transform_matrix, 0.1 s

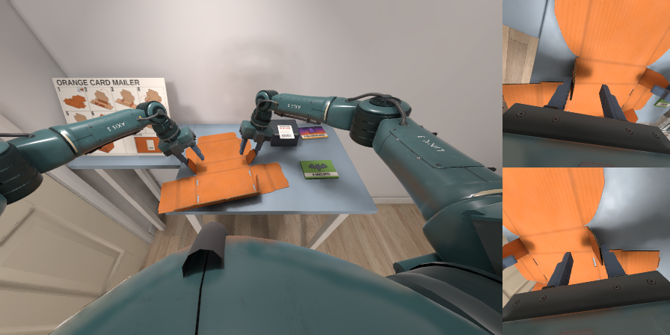R 582 -102 60, -5 31 -95, 4 -95 -31, 49. L 575 107 64, -4 -34 -94, 3 -94 33, 50. Base. Head -11 49. Camera 106 -15 515, 65 -13 -75, -20 -98 0
right matrix: 0.998 0.037 -0.049 0.582 0.050 -0.950 0.309 -0.102 -0.035 -0.311 -0.950 0.060; gripper: 0.049
left matrix: 0.999 0.034 -0.042 0.575 0.018 -0.942 -0.335 0.107 -0.051 0.334 -0.941 0.064; gripper: 0.050
base: 0.000 0.000 0.000
head: -0.199 0.849

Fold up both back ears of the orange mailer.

right matrix: 0.998 0.037 -0.047 0.581 0.050 -0.949 0.313 -0.079 -0.033 -0.314 -0.949 0.064; gripper: 0.036
left matrix: 0.999 0.035 -0.041 0.576 0.019 -0.941 -0.339 0.085 -0.050 0.337 -0.940 0.067; gripper: 0.035
head: -0.202 0.847
